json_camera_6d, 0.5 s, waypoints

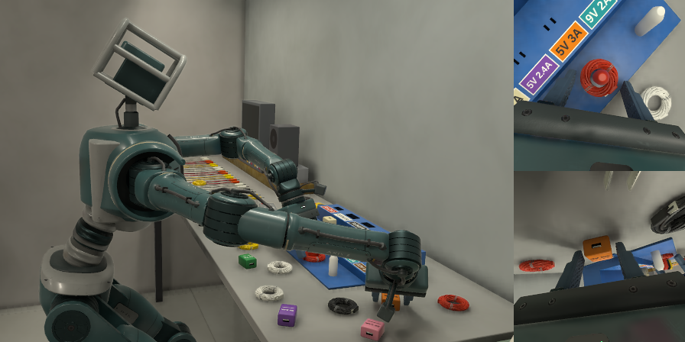R 274 258 1036, 13 57 81, -98 -6 20, 50. L 136 198 1285, 33 93 -13, -66 13 -74, 71. Base. Camera 463, 2 -98 -19
{"right": {"position": [0.274, 0.258, 1.036], "rotation": [-0.164, 0.820, -0.548, -0.978, -0.065, 0.196], "gripper": 0.050}, "left": {"position": [0.136, 0.198, 1.285], "rotation": [0.670, -0.330, -0.665, -0.664, 0.133, -0.736], "gripper": 0.071}, "base": [0.000, 0.000, 0.000]}

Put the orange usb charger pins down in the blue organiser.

{"right": {"position": [0.274, 0.258, 1.036], "rotation": [-0.157, 0.825, -0.544, -0.979, -0.055, 0.198], "gripper": 0.001}, "left": {"position": [0.136, 0.198, 1.285], "rotation": [0.671, -0.329, -0.664, -0.663, 0.134, -0.736], "gripper": 0.071}, "base": [-0.001, 0.001, 0.000]}
